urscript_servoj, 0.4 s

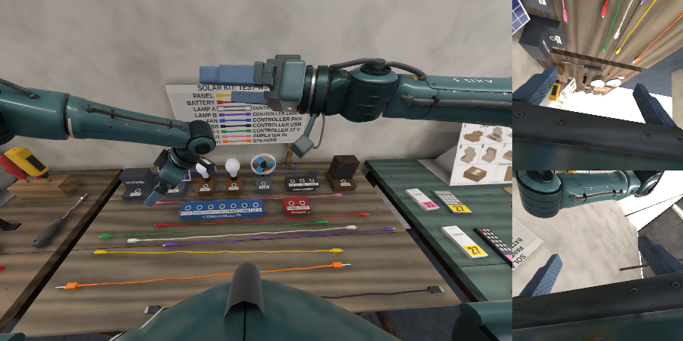R joints 112 49 -99 123 8 2 -52, 414 31 483, 26 96 -2, -83 24 50, 110. L joints 109 25 -123 99 87 -106 -23, 458 255 219, 0 71 -71, -100 0 0, 110. Torso joints 434. Base. Camera 113 -4 569, 75 -3 -67, -5 -100 0
servoj([1.9593, 0.8571, -1.7270, 2.1529, 0.1452, 0.0303, -0.9047]) # right
rq_move(0) # right
servoj([1.9000, 0.4427, -2.1408, 1.7225, 1.5146, -1.8453, -0.4094]) # left
rq_move(0) # left
set_torso([0.434])
set_base([0.000, 0.000, 0.0000])

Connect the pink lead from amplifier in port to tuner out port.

servoj([1.9395, 0.8841, -1.7654, 2.1483, 0.5573, -0.4999, -0.6367]) # right
